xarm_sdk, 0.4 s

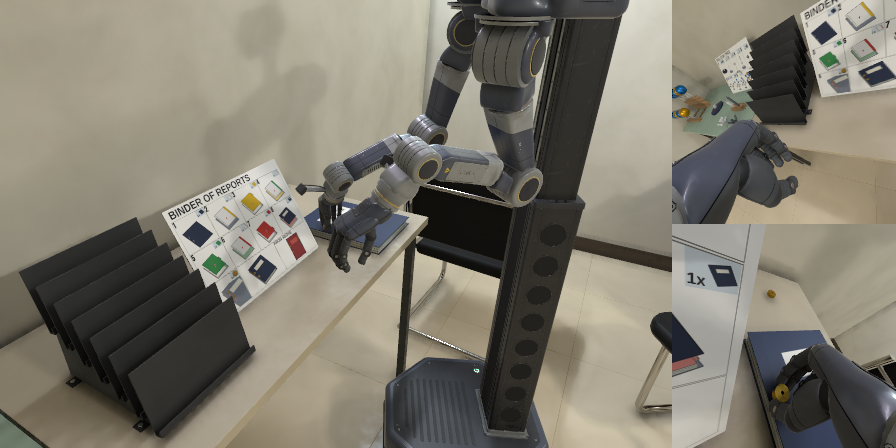R 459 -205 45, 0 0 -100, 30 -95 0, 20, tips 17 29 124, 21 65 125, 4 64 126, -13 59 121, -28 61 109. L 343 301 241, 0 0 -100, -97 -26 0, 20, tips 15 -29 124, 21 -64 126, 4 -64 125, -12 -65 122, -28 -67 109. Base. Camera 296 1095 739, 9 -88 -47, -100 -10 -1
right.set_servo_cartesian([459.1, -205.4, 45.3, -179.9, 0.1, 17.5])
right.set_gripper_position(181)
right.move_thumb(16.6, 29.2, 124.0)
right.move_index(21.2, 64.9, 125.2)
right.move_middle(3.9, 64.3, 125.7)
right.move_ring(-12.7, 58.7, 121.5)
right.move_little(-28.0, 60.7, 109.3)
left.set_servo_cartesian([343.0, 301.3, 240.9, 179.9, 0.0, -74.9])
left.set_gripper_position(177)
left.move_thumb(15.1, -29.4, 124.2)
left.move_index(21.0, -64.2, 125.5)
left.move_middle(4.1, -64.5, 125.3)
left.move_ring(-12.5, -65.0, 121.7)
left.move_little(-27.6, -67.2, 109.2)
base.move(0.0, 0.0, 0.0)

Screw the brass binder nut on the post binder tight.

right.set_servo_cartesian([457.9, -204.4, 44.6, -179.6, 0.3, 50.7])
right.set_gripper_position(250)
right.move_thumb(15.6, 25.2, 124.0)
right.move_index(21.2, 68.7, 125.0)
right.move_middle(3.9, 69.5, 125.4)
right.move_ring(-12.7, 69.7, 121.5)
right.move_little(-28.0, 71.8, 109.3)
left.set_servo_cartesian([342.8, 301.2, 241.0, 179.9, 0.0, -74.9])
left.set_gripper_position(172)
left.move_thumb(15.1, -29.8, 124.4)
left.move_index(21.0, -64.7, 125.5)
left.move_middle(4.1, -64.0, 125.5)
left.move_little(-27.6, -67.1, 109.1)
base.move(0.0, -0.1, 0.0)
